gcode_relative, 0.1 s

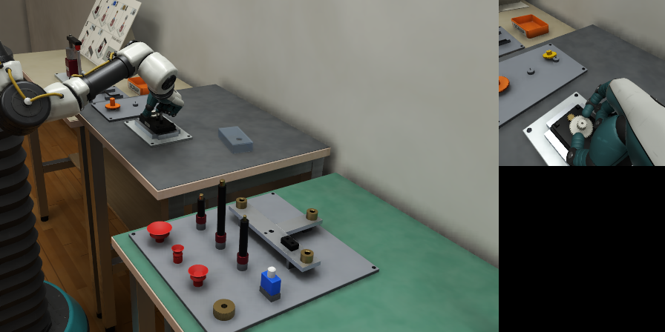R 439 -258 31, -15 46 -87, 95 32 0, 14, tips 18 26 107, 17 66 109, 6 45 63, -10 43 56, -22 42 51. Base. Camera -303 -1439 567, 61 65 -44, 74 -67 5

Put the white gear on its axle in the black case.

G91 G1 X-0.1 Y0.1 Z-1.8 A0.0 B0.0 C0.0 S0.0
